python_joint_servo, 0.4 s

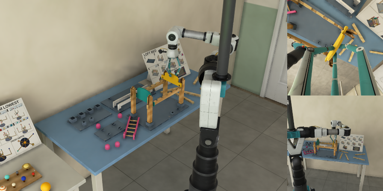R joints 94 105 -88 105 -91 95 -61, 310 -563 227, -1 -3 -100, -49 -87 3, 16, tips 0 -9 198, 15 8 199, -16 8 200. Torso joints 377. Base. Camera -20 1441 1296, 22 -83 -52, -97 -26 0
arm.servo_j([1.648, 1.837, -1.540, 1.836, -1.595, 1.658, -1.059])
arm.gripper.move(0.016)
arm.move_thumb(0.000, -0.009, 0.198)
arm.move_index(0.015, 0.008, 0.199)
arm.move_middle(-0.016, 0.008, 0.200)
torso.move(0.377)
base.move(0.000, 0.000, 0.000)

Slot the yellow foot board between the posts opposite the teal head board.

arm.servo_j([1.643, 1.832, -1.541, 1.809, -1.582, 1.667, -1.088])
arm.gripper.move(0.001)
arm.move_thumb(0.000, -0.001, 0.195)
arm.move_index(0.013, 0.001, 0.198)
arm.move_middle(-0.014, 0.001, 0.199)
